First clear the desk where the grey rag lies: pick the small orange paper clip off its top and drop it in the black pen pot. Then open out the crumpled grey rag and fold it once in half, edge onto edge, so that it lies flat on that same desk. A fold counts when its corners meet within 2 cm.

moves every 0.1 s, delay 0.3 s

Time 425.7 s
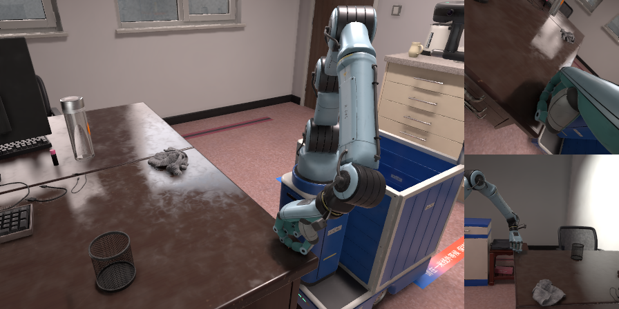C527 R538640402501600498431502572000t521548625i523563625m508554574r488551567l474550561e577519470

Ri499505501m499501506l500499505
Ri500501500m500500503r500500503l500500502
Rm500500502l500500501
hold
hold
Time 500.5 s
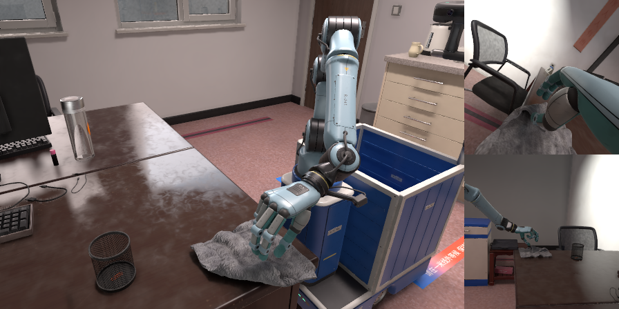C527 R521623379458585469431448450042t518526648i528586649m508586649r488548579l474546571e582529503

R484502494
R486497497500497500500
R488495501500493500500
R489493505499488500500
R488492509499484500500
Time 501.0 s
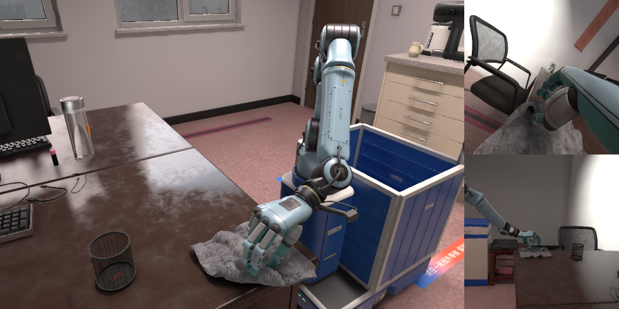C527 R515628377458585469431447450042t518526648i528586649m508586649r488548579l474546571e579532499

R489493511500482500500
R491494511500481500500e504520532
R494497509500484500500e505523527
R495499507500488500500e505522520
R497500505
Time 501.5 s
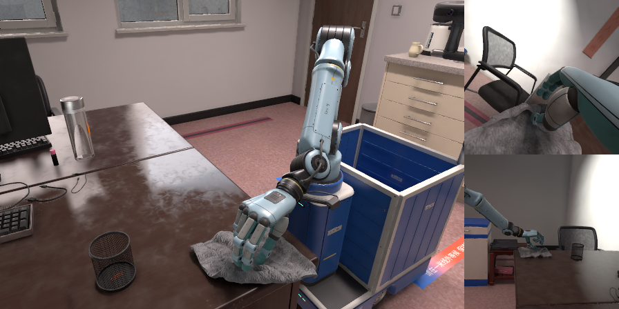C527 R511625379465585460443447437042t518526648i528586649m508586649r488548579l474546571e579536510

R498500502500497500500
hold
R500499500
hold
hold
